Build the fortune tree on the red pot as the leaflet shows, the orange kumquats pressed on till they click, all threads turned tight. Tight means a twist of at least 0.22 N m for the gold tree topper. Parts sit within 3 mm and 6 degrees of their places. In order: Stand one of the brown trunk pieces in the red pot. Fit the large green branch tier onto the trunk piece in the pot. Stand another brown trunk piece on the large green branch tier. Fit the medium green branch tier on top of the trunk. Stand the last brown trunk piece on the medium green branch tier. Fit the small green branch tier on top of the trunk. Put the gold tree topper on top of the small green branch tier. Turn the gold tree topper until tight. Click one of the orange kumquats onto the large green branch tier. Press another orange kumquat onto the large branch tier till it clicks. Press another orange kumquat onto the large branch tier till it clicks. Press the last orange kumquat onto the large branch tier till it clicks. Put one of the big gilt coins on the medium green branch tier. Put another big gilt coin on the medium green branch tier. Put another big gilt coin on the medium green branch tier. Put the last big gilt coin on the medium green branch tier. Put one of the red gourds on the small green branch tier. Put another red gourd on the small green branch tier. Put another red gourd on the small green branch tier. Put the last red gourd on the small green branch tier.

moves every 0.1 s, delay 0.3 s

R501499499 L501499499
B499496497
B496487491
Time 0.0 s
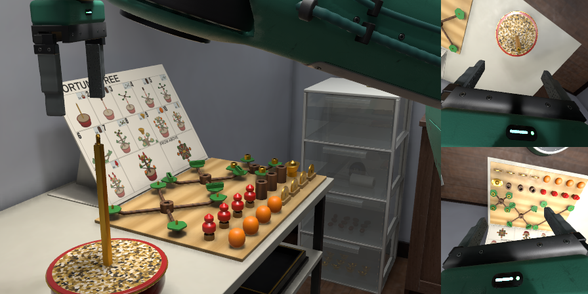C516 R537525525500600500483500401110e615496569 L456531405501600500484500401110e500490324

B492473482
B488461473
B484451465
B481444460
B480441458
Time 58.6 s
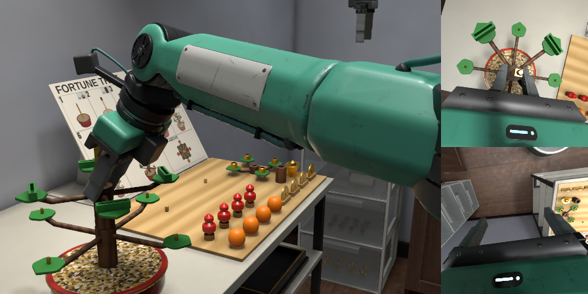C516 R601525588500600500458500409110e688495611 L461561403450584521539500592027e550522323

hold
hold
hold
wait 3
L507493499500501500500
L513487499500503500500
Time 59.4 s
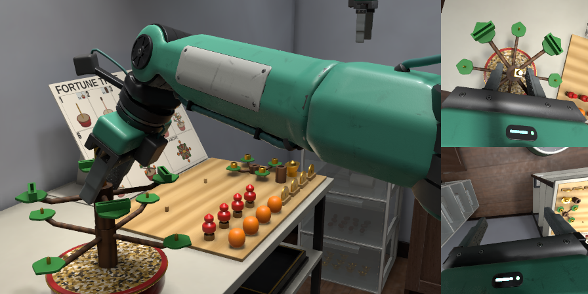C516 R601525588500600500458500409110e688496611 L461561404450584521539500592044e550522323

L517484499500504500500
L519483500500505500500
L522481502500506500500
L525479506500508500500
L531478514500512500500
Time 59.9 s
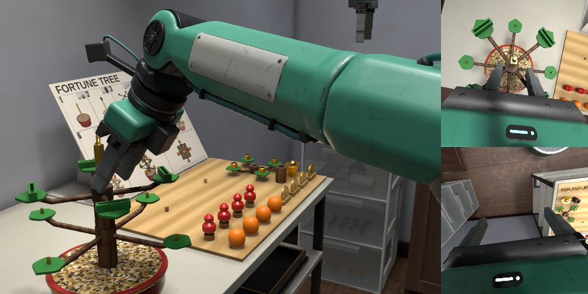C516 R601525588500600500458500409110e688496611 L465557403451584522542500591044e553522321

L535479522500516500500
L533486532500518500500
L529494538500519500500
L526504542500520499500
L523510542501520499500
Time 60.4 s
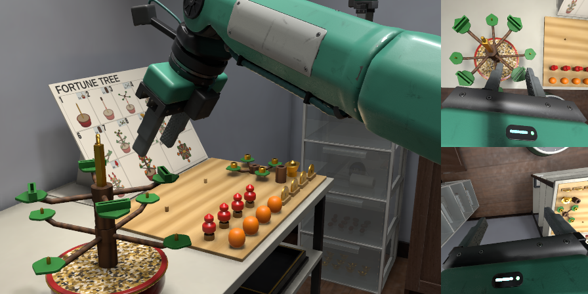C516 R601525588500600500458500409110e688495611 L480547409456584531558500581044e557520318

Re499499500 L521514543501520500500e480499515
L521515543501519500500
L521515543500519500500
L521517543500519500500
L521516543500520500500
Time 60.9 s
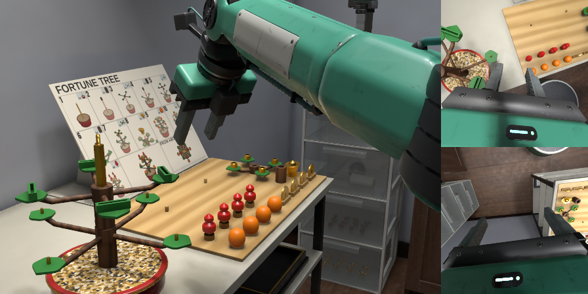C516 R601525588500600500458500409110e688495611 L494550433471584546585500553044e549521324

L521514543501520500500
L521513542501519500500
L521514542501519500496e474505531
L521514542500519500500
L521514542500519500500
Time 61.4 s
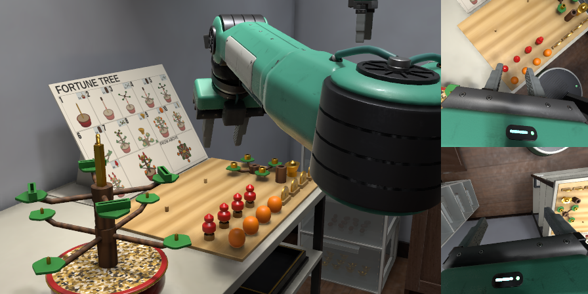C516 R601525588500600500458500409110e688495611 L504559456490584553598500519044e535523336

L521515542500520500500
L521515542501520500500
L521515542501519500500
L521515541500519500500e481508547
L521515541500519501500
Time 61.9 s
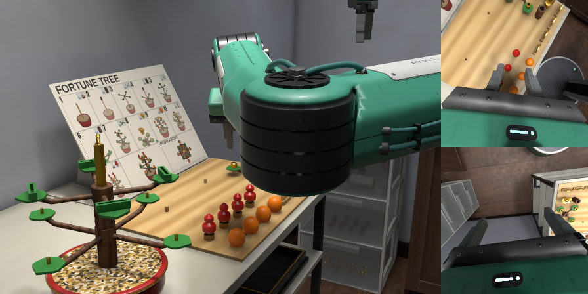C516 R601525588500600500458500409110e688495611 L514566477507584554599500487040e521527356

L521514541501519501500
L521514541501519500500
L520515541500519500500
L520515541500519500500
L520515540501519500500
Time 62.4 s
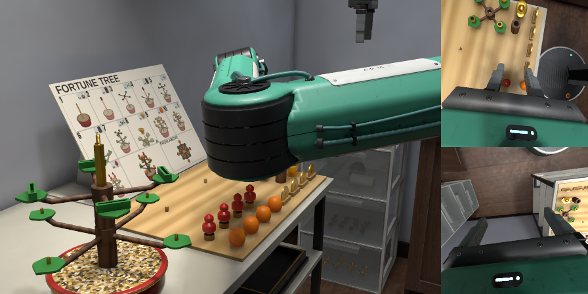C516 R601525588500600500458500409110e688496611 L526575502527584548587500450040e512533381

L520514537501518500500
L517512533500515500500
L514510527500512500500
L512509521501510501500
L509507514501508501500
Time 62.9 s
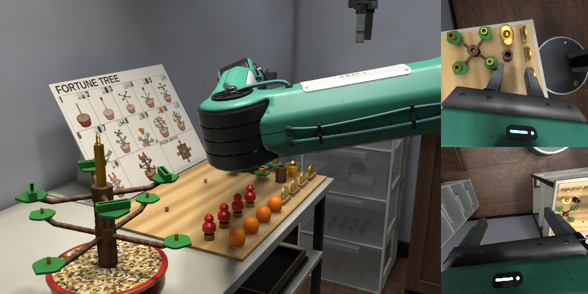C516 R601525588500600500458500409110e688496611 L536583524542583536564500424040e510540409

L506504509500505500500
L503501504500502500500
L502500501
hold
hold
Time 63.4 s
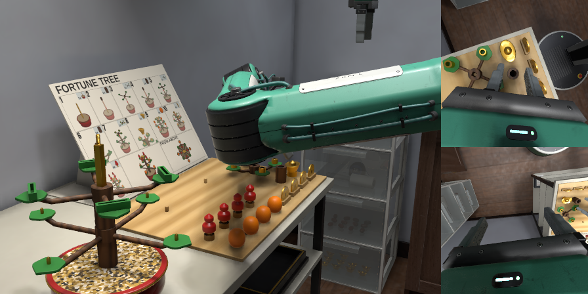C516 R601525588500600500458500409110e688496611 L541588533547584529552500415040e513543424

hold
hold
L500498498
L499498497
hold
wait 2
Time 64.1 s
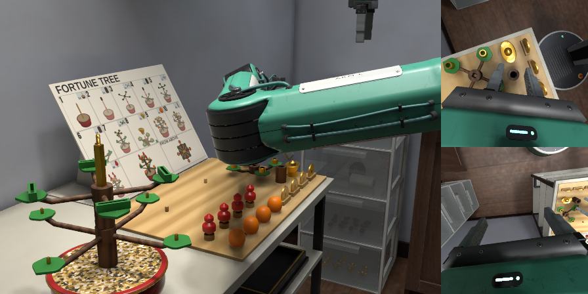C516 R601525588500600500458500409110e688496611 L541588533547584529552500415040e513543424

L501510499
L501520499
L501523498499500500500
L500521498
L500516498e502505502
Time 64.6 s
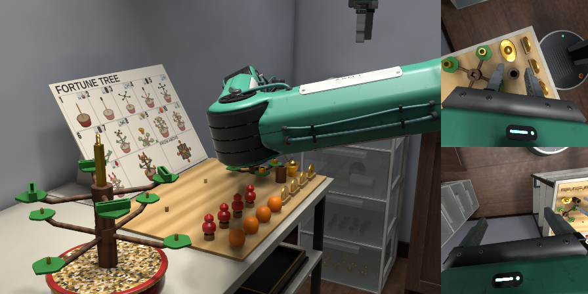C516 R601525588500600500458500409110e688496611 L541591533547584529552500415040e513544424

L500511499
L500505499
hold
hold
hold
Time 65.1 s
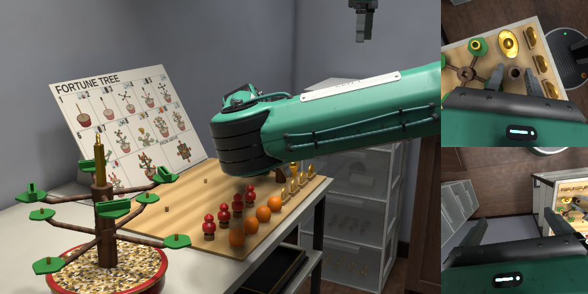C516 R601525588500600500458500409110e688495611 L541600533547584528552500415040e514548424

L501499499500500500460
hold
hold
hold
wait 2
L500490498
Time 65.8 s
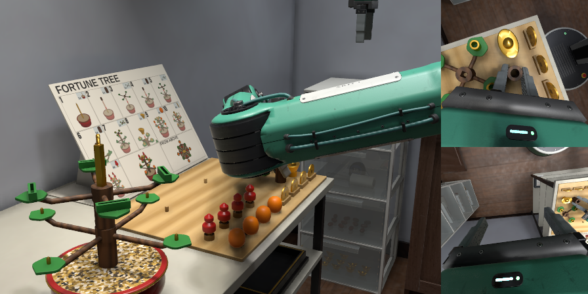C516 R601525588500600500458500409110e688495611 L541600533547584528552499415025e514548425

L500481497
L497475491501499500500
L493474482501497500500
L486474470500494500500
L481476460500492500500
L479477455500491500500
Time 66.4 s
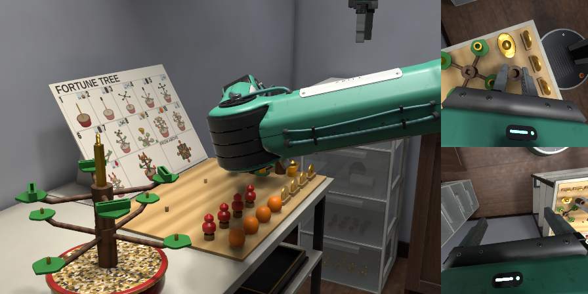C516 R601525589500600500458500409110e688495611 L540592531546584529553500415025e513545423

L479478453500491499500
L479479453499491499500
L478479454500491500500e503485452
L478478454500491500500
L478478454500491500500
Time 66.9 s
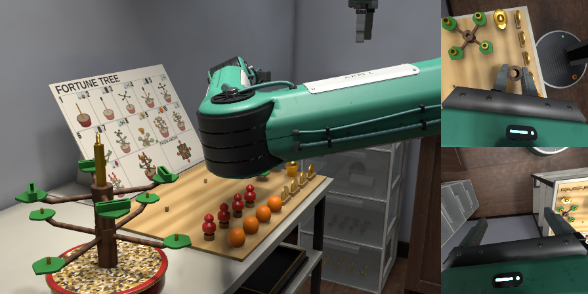C516 R601525588500600500458500409110e688495611 L531581512542584535565500424025e510539399

L478479454499491500500
L478479454499491500500
L478479454500491500500
L478479453500491500500
L478480453500491500500
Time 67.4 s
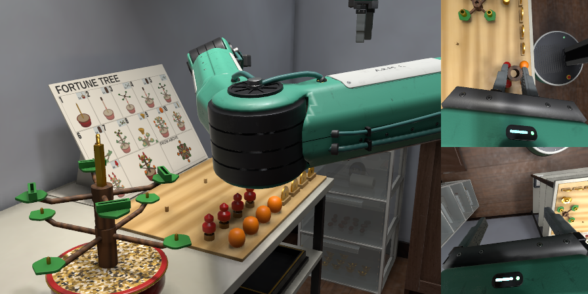C516 R601525588500600500458500409110e688496611 L519570487535584542577500436025e514532373

L478480454500491500500e520489464
L478479454500491500500e520489468
L477479454500490500500e521490469
L478479454499490500500
L478479454499491500500
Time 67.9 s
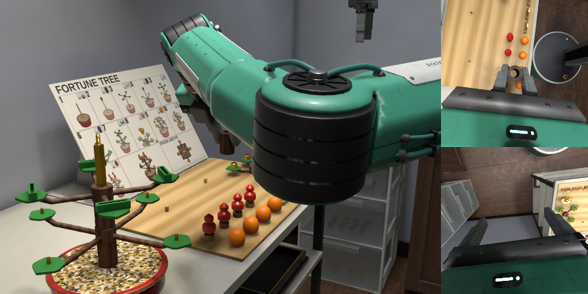C516 R601525588500600500458500409110e688495611 L507559463527584547586500450025e524527351

L478478454500491500500
L478479454500490500500
L478479454500490500500
L478479454500491500500
L477479454500491500500
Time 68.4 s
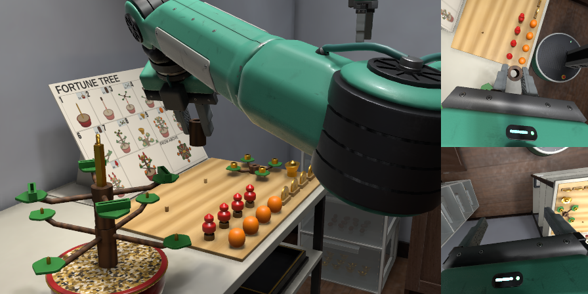C516 R601525588500600500458500409110e688495611 L493547436518584552595500468025e536523336

L477480454499490500500
L476481456499490500500
L475483458500491500500
Re500499500 L474487463500492500500e501495499
L474492470499492500500
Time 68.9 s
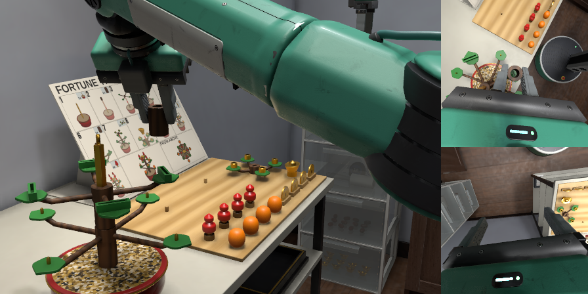C516 R601525588500600500458500409110e688495611 L481537411509584554599499485025e544521327

L476496478499493501500
L479499484500494501500
L484501490500496501500
L489501495500498500500
L494500498500499500500
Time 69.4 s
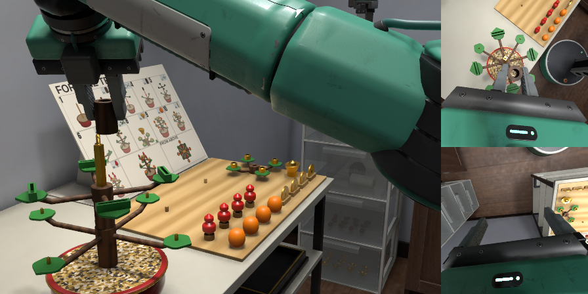C516 R601525588500600500458500409110e688495610 L467532395501584554600499499025e545519327

hold
hold
hold
hold
hold
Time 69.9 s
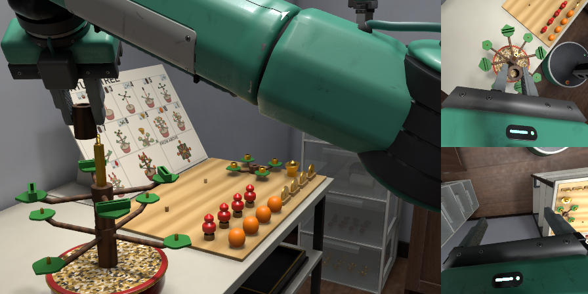C516 R601525588500600500458500409110e688495611 L462533393499584555600499502025e543519329

L502499501
hold
L502499501
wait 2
L502499509
L502499518
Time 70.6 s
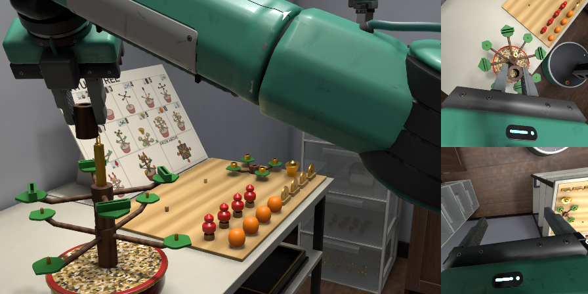C516 R601525588500600500458500409110e688495610 L462533393499584555600499502025e543519329

L501499521
L501499519
L501499515
L502499511
L502501507
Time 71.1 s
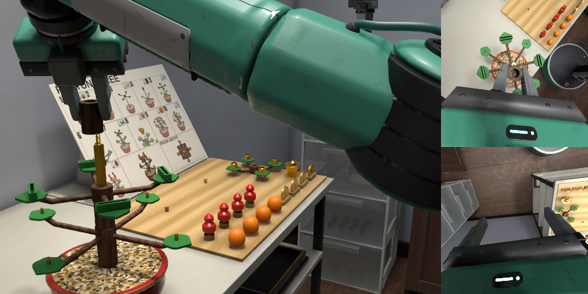C516 R601525588500600500458500409110e688495610 L463533400499584554600499502025e541519330

L501503504
L501508502
L501511501
L501511499
L501509499
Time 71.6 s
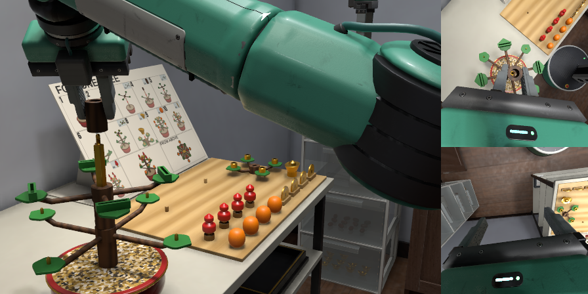C516 R601525588500600500458500409110e688495610 L463534404499584555600499502025e539519332

L502507500
L502507500
L501511500
L501516500
L501522500
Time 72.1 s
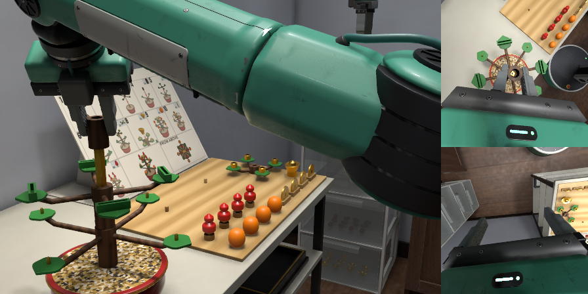C516 R601525588500600500458500409110e688495611 L463540405499584555600499502025e540521331

L501525500
L501521500
L502513500
L502506500
hold
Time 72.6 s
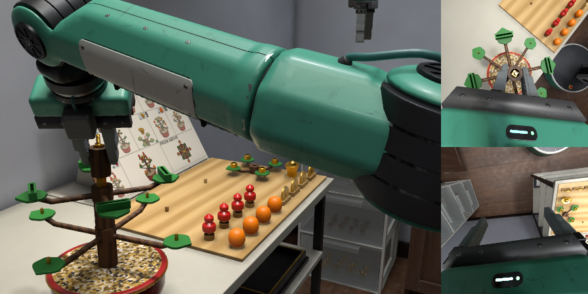C516 R601525588500600500458500409110e688495611 L463551405499584555600499502025e542523329

hold
L501499500500500500521
hold
hold
hold
hold
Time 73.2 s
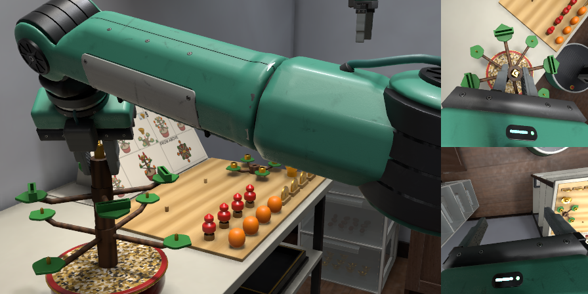C516 R601525588500600500458500409110e688495610 L463553405499584554600500502033e543524329

L501499500
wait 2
L501494508499501500500e494496505
L502488518
L504484528498502500500
L506485534498503500500
L511486541498505500500
L516491547498505500500
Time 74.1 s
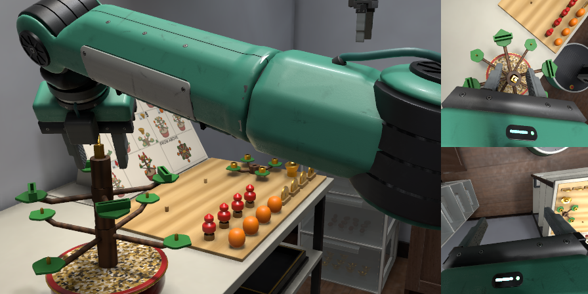C516 R601525588500600500458500409110e688495611 L463551408500584554600500501046e541522331

L520497550498505500500e482498520
L522504550499505501500e483499520
L523510548500505501500e485502519
L524514547500505500500e486504519
L524516546500505500500
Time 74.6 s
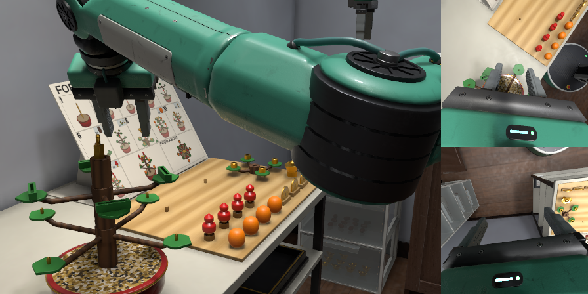C516 R601525588500600500458500409110e688495611 L469546431504586550600499494046e531522340

L523517546501505500500
L523518546501505500500
L523517546500505500500
L524515547500504500500
L524515547500504500500
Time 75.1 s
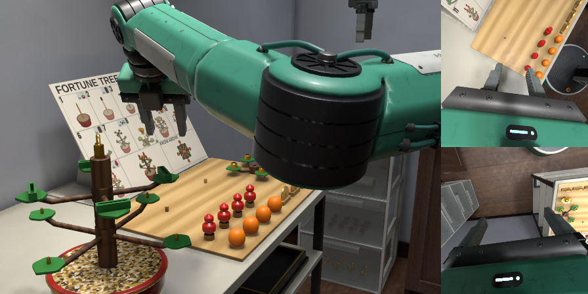C516 R601525588500600500458500409110e688495610 L481554456508587549599500484046e524523351

L523516546501505500500e485506536
L523516546501505500497e486505538
L523515546500505500500e487506540
L523515546500505500500e489508540
L523516546500505500500e491509541
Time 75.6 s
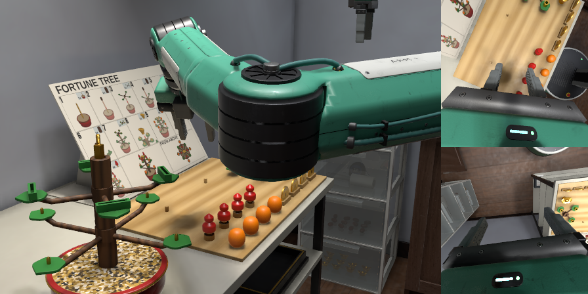C516 R601525588500600500458500409110e688495610 L493563482512587548597500476046e516527368

L523516546501505501500e493509542
L524516546501504500500e494507545
L523516545500504500500e497509545
L523515546500505500500e499509548
L523516545501505500500
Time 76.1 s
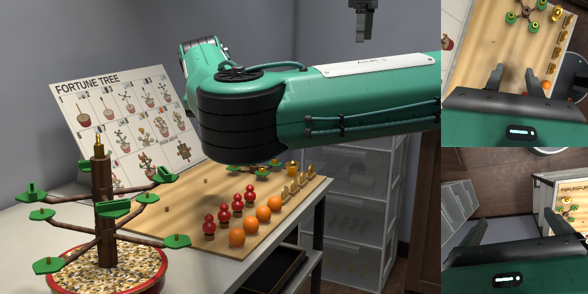C516 R601525588500600500458500409110e688495611 L505572507517587547594500467043e510531389

L522517544501504500500
L521515542501504501500
L519515537500504501500
L516515532500504500500
L513513525500503500500
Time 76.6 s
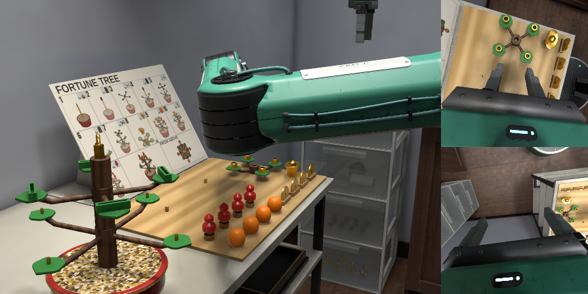C516 R601525588500600500458500409110e688496610 L515580529521587546591499460043e510535414

L510512519501502500500
L507509513501501500500
L505506509
L502502504500501501500
hold
